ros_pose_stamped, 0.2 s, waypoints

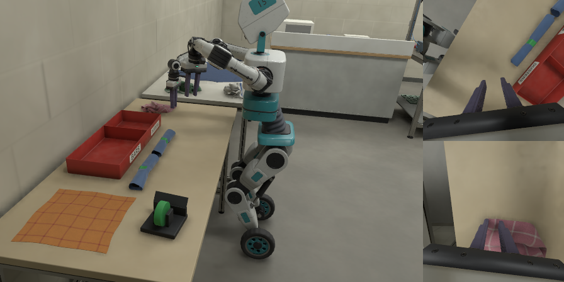R 578 -143 14, 0 0 -100, 15 99 0, 28. L 401 190 208, 9 0 -100, 70 71 6, 40. Base. Camera 43 1951 770, 12 -90 -42, -99 -16 5
right_pose: {position: {x: 0.5781, y: -0.1430, z: 0.0137}, orientation: {x: -0.074, y: -0.997, z: -0.001, w: 0.000}}
right_gripper: {position: 0.0278}
left_pose: {position: {x: 0.4013, y: 0.1896, z: 0.2081}, orientation: {x: 0.382, y: 0.923, z: 0.018, w: 0.039}}
left_gripper: {position: 0.0404}
base: {forward: 0.0000, left: 0.0000, turn_left: 0.000}

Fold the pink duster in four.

right_pose: {position: {x: 0.5779, y: -0.1410, z: 0.0117}, orientation: {x: -0.073, y: -0.997, z: -0.001, w: 0.001}}
right_gripper: {position: 0.0228}
left_pose: {position: {x: 0.4016, y: 0.1896, z: 0.2079}, orientation: {x: 0.382, y: 0.923, z: 0.018, w: 0.039}}
